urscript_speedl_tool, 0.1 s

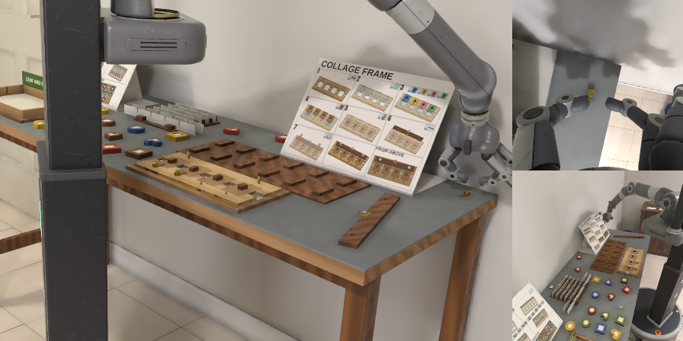R 563 499 1511, 22 94 26, 85 -5 -53, 25, tips 0 -25 158, 30 125 157, 0 23 160, -30 125 157. Base. Camera 539, 2 32 95, 100 -6 0

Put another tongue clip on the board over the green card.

speedl(in_tool([0.012, -0.021, 0.009, 0.00, 0.00, 0.00]), a=5)
rq_move(213)
set_thumb([0.000, 0.000, 0.000])
set_index([0.000, 0.000, 0.000])
set_middle([0.000, 0.000, 0.000])
set_ring([0.000, 0.000, 0.000])
set_base([0.000, 0.000, 0.00])
